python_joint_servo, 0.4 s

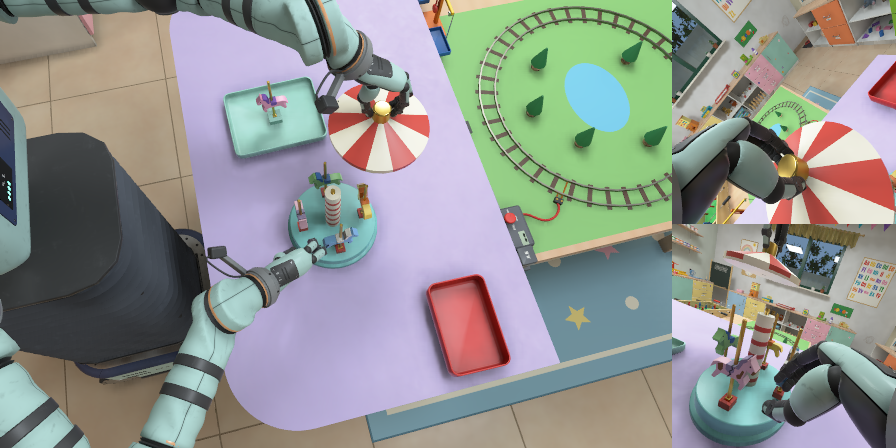R joints 35 68 -52 122 21 -41 108, 487 -170 100, 24 52 -82, 96 -2 27, 22, tips 13 22 105, 18 57 105, 3 56 105. L joints 95 15 -49 53 76 -97 76, 654 -41 283, -1 0 -100, -100 9 1, 23, tips 13 -21 104, 18 -57 105, 3 -56 105. Torso joints 240. Base. Camera 473 -442 934, 9 34 -94, 97 -25 1
right.servo_j([0.616, 1.187, -0.900, 2.138, 0.371, -0.718, 1.883])
right.gripper.move(0.022)
right.move_thumb(0.013, 0.022, 0.105)
right.move_index(0.018, 0.057, 0.105)
right.move_middle(0.003, 0.056, 0.105)
left.servo_j([1.663, 0.260, -0.862, 0.924, 1.324, -1.702, 1.328])
left.gripper.move(0.023)
left.move_thumb(0.013, -0.021, 0.104)
left.move_index(0.018, -0.057, 0.105)
left.move_middle(0.003, -0.056, 0.105)
torso.move(0.240)
base.move(0.000, 0.000, 0.000)

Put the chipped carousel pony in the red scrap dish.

right.servo_j([0.888, 1.297, -1.056, 2.078, 0.832, -0.541, 1.783])
right.move_thumb(0.012, 0.021, 0.104)
left.servo_j([1.710, 0.243, -0.841, 0.733, 1.302, -1.592, 1.153])
left.gripper.move(0.008)
left.move_thumb(0.015, -0.036, 0.100)
left.move_index(0.017, -0.046, 0.102)
left.move_middle(0.004, -0.051, 0.103)
